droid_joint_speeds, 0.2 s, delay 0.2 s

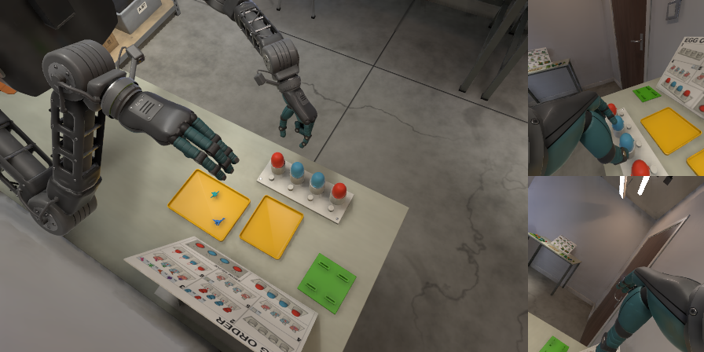R joints 48 13 -26 121 3 -98 30, 587 -119 521, 50 1 -87, 87 0 50, 96, tips 15 -12 123, 21 106 124, 4 106 125, -13 107 122. L joints 27 40 -36 99 48 -55 37, 584 169 184, -3 -41 -91, -100 8 -1, 31, tips 15 -15 124, 15 -78 125, 6 -44 74, -10 -40 66. Torso joints 468. Base. Camera 842 -289 995, -29 35 -89, 85 53 -7

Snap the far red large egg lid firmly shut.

[0.00, 0.00, 0.00, 0.00, 0.00, 0.00, 0.00, 0.00, 0.000, 0.000, 0.000, 0.000, 0.000, 0.000, 0.000, 0.000, 0.000, 0.000, 0.000, 0.000, 0.56, -0.26, -0.25, -0.71, -0.22, -0.16, -0.55, 0.67, 0.000, 0.000, 0.000, 0.000, 0.000, 0.000, 0.000, 0.000, 0.000, 0.000, 0.000, 0.000, 0.000, 0.000, 0.000, 0.00]
